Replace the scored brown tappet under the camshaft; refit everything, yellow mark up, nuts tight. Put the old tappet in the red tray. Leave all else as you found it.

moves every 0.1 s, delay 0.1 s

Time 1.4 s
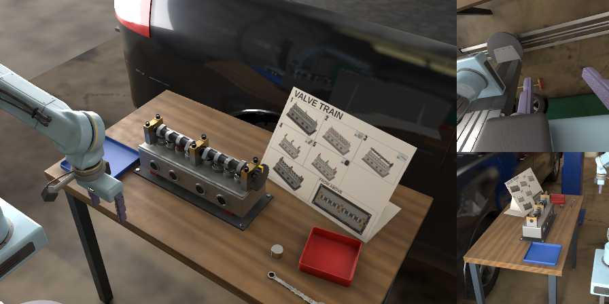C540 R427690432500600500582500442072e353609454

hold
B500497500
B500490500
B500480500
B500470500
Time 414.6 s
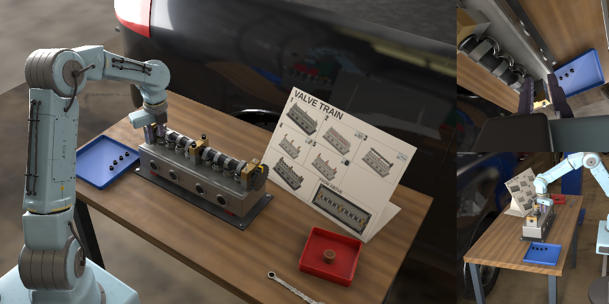C540 R442716528501600500423500436022e408624465

R443519519500452500500
R445519518500453500500
R446520516500452500500
R452525514499453500500
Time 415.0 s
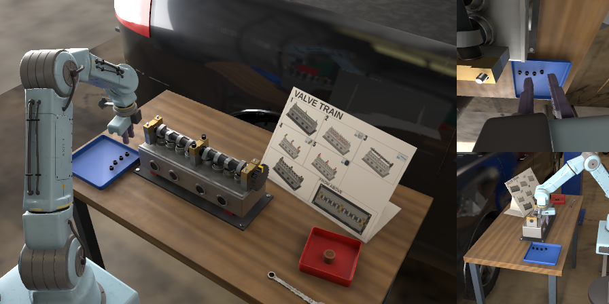C540 R420723535501600500476500403022e405627468

R459529511499453500500
R467536508500452501500
R474541505500452501500
R483543502500456500500
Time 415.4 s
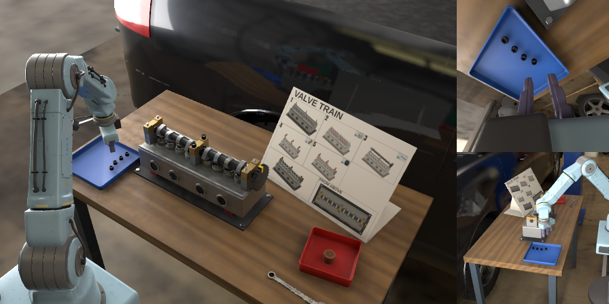C540 R403737539500600500547500412022e403633476

R490541500500462500500
R496531499500476500500
R499521499500490500500
R500510499
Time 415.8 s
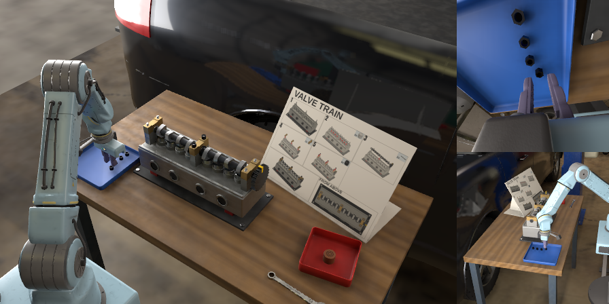C540 R399753540500600500582500443022e405641484

hold
hold
R500499500
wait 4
R500505499
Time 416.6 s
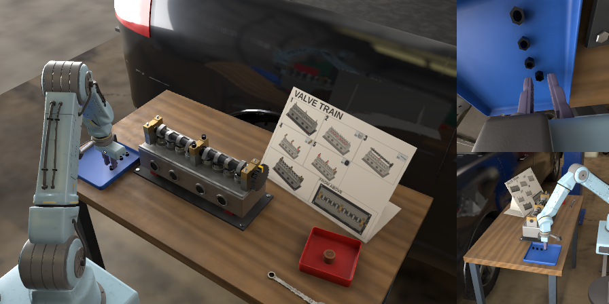C540 R400755539500600500582500443022e405643485

R501509499500501500500
R501508499
R502503499
hold
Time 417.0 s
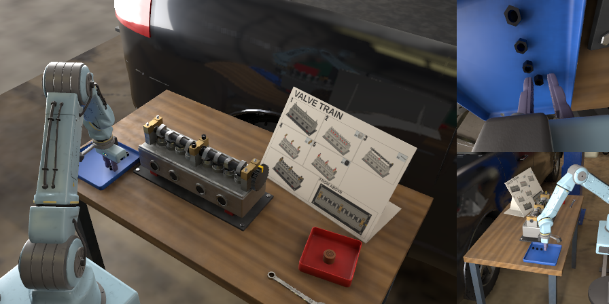C540 R400757539500600500581500442022e405644486

hold
hold
R500500499500500500478
hold
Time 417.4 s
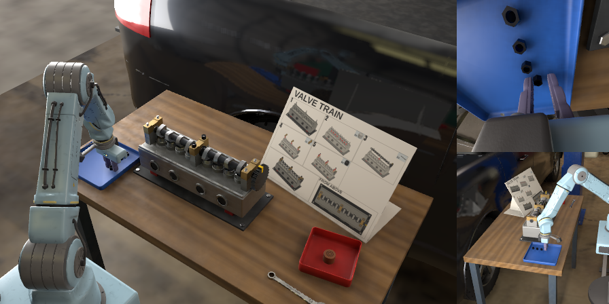C540 R400757539500600500581500442022e406644486

hold
hold
hold
hold
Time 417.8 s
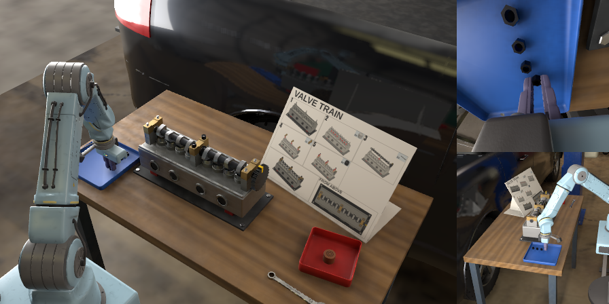C540 R400757539500600500581500442012e406644486

R500496500
R500491500
R500479500500490500500
R501462500500474500500
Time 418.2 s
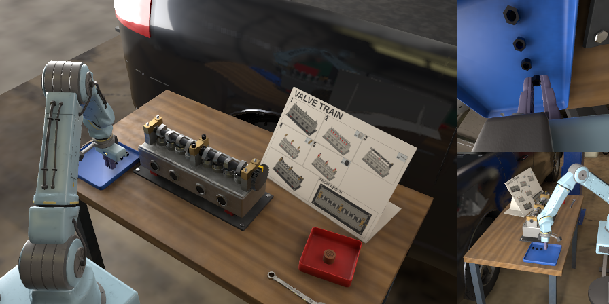C540 R400755539500600500582500443012e406643485

R505451500500462500500
R510450501500456500500
R516454503499455500500
R521459505499457500500
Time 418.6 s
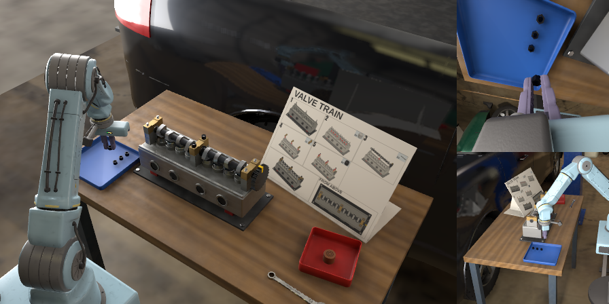C540 R404732539500600500600500506012e415632474

R526462507500458500500e529493486
R530467508500460500500e530497489
R534471509500461500500
R536474510499462500500
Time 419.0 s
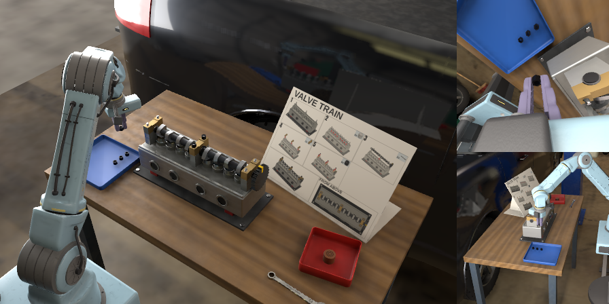C540 R415718542500600500583500556012e424630470

R539475511499462500500
R540476512500463500500
R538480511500463500500
R536486511500462500500
